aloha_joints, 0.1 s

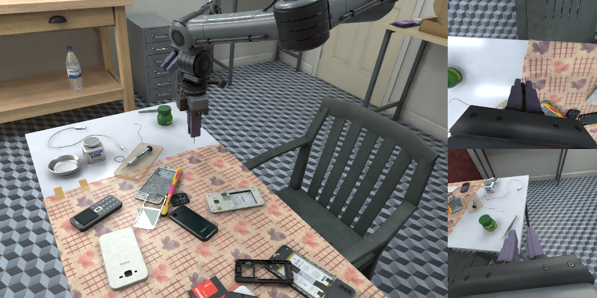R joints 56 78 -106 126 16 -31 -111, 454 -265 120, 77 28 -58, 35 -94 0, 22. L joints 77 20 -98 84 -76 -11 154, 485 88 65, 0 0 -100, 0 100 0, 10. Torso joints 409. Base. Camera 782 882 579, -37 -74 -56, -91 41 5
[1.342, 0.348, -1.712, 1.464, -1.329, -0.188, 2.682, 0.10, 0.975, 1.354, -1.850, 2.201, 0.272, -0.539, -1.934, 0.23, 0.409, 0.000, 0.000, 0.000]

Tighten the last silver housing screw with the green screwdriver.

[1.329, 0.457, -1.694, 1.557, -1.336, -0.211, 2.741, 0.00, 0.975, 1.353, -1.851, 2.201, 0.273, -0.540, -1.934, 0.23, 0.409, 0.000, 0.000, 0.000]
